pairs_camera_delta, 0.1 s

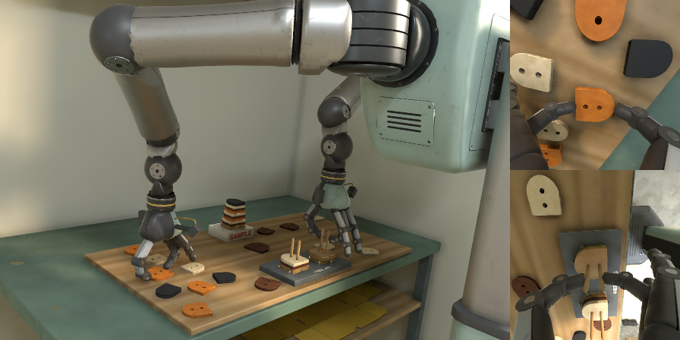R 174 173 1178, -9 98 17, 72 18 -67, 20, tips 0 -21 129, 23 80 144, 0 17 131, -23 80 144. L -210 223 1026, -9 98 20, -44 14 -89, 49, tips 0 34 131, 23 -102 129, 0 -32 132, -23 -102 129. Base. Camera 444, 10 -98 -18

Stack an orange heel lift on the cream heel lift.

R: position x=-1 y=+6 z=+2 rotation rx=+0.0 ry=+0.0 rz=+0.0 grip=-15 thumb thumb_x=+0 thumb_y=+3 thumb_z=-2 index index_x=+0 index_y=+0 index_z=+0 middle middle_x=+0 middle_y=-4 middle_z=-2 ring ring_x=+0 ring_y=+0 ring_z=+0 | L: position x=+0 y=+0 z=+0 rotation rx=+0.1 ry=+0.0 rz=+0.0 grip=-3 thumb thumb_x=+0 thumb_y=+0 thumb_z=+2 index index_x=+0 index_y=+0 index_z=+0 middle middle_x=+0 middle_y=+3 middle_z=-1 ring ring_x=+0 ring_y=+0 ring_z=+0 | base forward=+0 left=+0 turn_left=+0.0
